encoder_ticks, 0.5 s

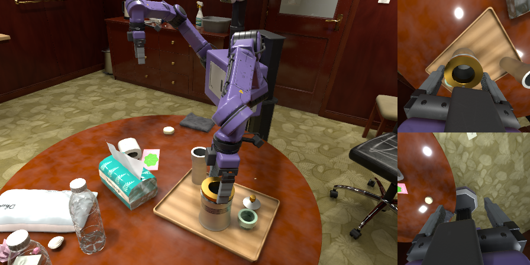R joints 144 23 62 81 97 120 -172, 479 -102 272, 0 0 -100, 0 -100 0, 94. L joints 153 23 -53 76 38 -82 -47, 391 656 133, 8 -1 -100, -17 -99 0, 88. Torso joints 537. Base. Camera 629 1133 614, -30 -80 -51, -95 32 4
3685,2309,2755,2967,3150,3411,86,94,3784,2305,1440,2908,2483,1116,1509,88,537,0,0,2048

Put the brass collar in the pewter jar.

3685,2309,2755,2966,3150,3411,86,94,3743,2304,1451,2881,2474,1088,1542,78,537,0,0,2048
